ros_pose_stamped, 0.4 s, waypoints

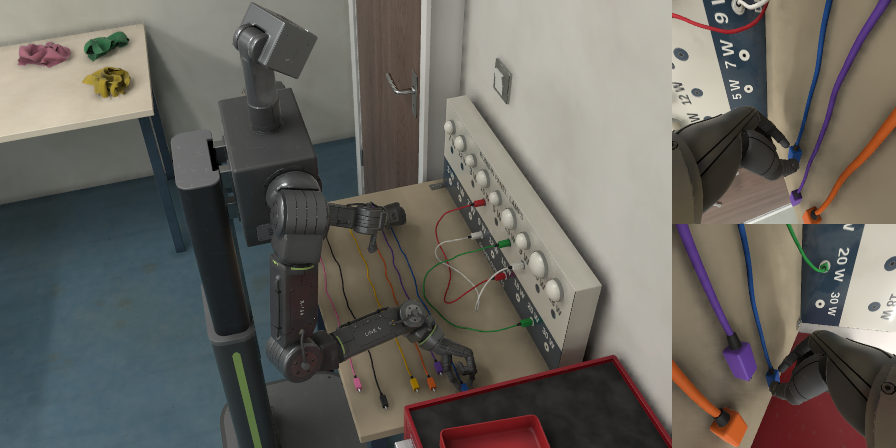R 383 -337 19, 1 -72 -69, 100 1 0, 7, tips 13 25 104, 13 53 105, 5 37 62, -8 34 55, -17 33 50. L 380 243 19, 0 72 -69, -100 0 0, 9, tips 12 -24 105, 13 -55 105, 5 -36 62, -8 -34 56, -18 -33 50. Base. Camera -55 -1282 1440, 13 73 -67, 97 -23 -6
right_pose: {position: {x: 0.3826, y: -0.3372, z: 0.0190}, orientation: {x: 0.649, y: 0.652, z: -0.276, w: 0.279}}
right_gripper: {position: 0.0069}
right_thumb: {thumb_x: 0.0130, thumb_y: 0.0255, thumb_z: 0.1038}
right_index: {index_x: 0.0133, index_y: 0.0534, index_z: 0.1046}
right_middle: {middle_x: 0.0053, middle_y: 0.0366, middle_z: 0.0618}
right_ring: {ring_x: -0.0082, ring_y: 0.0337, ring_z: 0.0551}
right_little: {little_x: -0.0174, little_y: 0.0328, little_z: 0.0501}
left_pose: {position: {x: 0.3796, y: 0.2426, z: 0.0192}, orientation: {x: -0.651, y: 0.650, z: 0.278, w: 0.275}}
left_gripper: {position: 0.0091}
left_thumb: {thumb_x: 0.0125, thumb_y: -0.0237, thumb_z: 0.1045}
left_index: {index_x: 0.0127, index_y: -0.0547, index_z: 0.1054}
left_middle: {middle_x: 0.0055, middle_y: -0.0362, middle_z: 0.0624}
left_ring: {ring_x: -0.0082, ring_y: -0.0336, ring_z: 0.0556}
left_little: {little_x: -0.0180, little_y: -0.0331, little_z: 0.0501}
base: {forward: 0.0000, left: 0.0000, turn_left: 0.000}

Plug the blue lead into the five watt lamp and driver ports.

right_pose: {position: {x: 0.3827, y: -0.3373, z: 0.0120}, orientation: {x: 0.649, y: 0.652, z: -0.275, w: 0.279}}
right_gripper: {position: 0.0087}
right_thumb: {thumb_x: 0.0130, thumb_y: 0.0242, thumb_z: 0.1040}
right_index: {index_x: 0.0125, index_y: 0.0532, index_z: 0.1055}
right_middle: {middle_x: 0.0053, middle_y: 0.0366, middle_z: 0.0628}
right_ring: {ring_x: -0.0082, ring_y: 0.0337, ring_z: 0.0548}
right_little: {little_x: -0.0171, little_y: 0.0328, little_z: 0.0501}
left_pose: {position: {x: 0.3802, y: 0.2433, z: 0.0124}, orientation: {x: -0.651, y: 0.651, z: 0.278, w: 0.275}}
left_gripper: {position: 0.0079}
left_thumb: {thumb_x: 0.0124, thumb_y: -0.0252, thumb_z: 0.1045}
left_index: {index_x: 0.0127, index_y: -0.0531, index_z: 0.1053}
left_middle: {middle_x: 0.0054, middle_y: -0.0362, middle_z: 0.0625}
left_ring: {ring_x: -0.0082, ring_y: -0.0336, ring_z: 0.0557}
left_little: {little_x: -0.0177, little_y: -0.0334, little_z: 0.0497}
base: {forward: 0.0002, left: 0.0000, turn_left: 0.000}
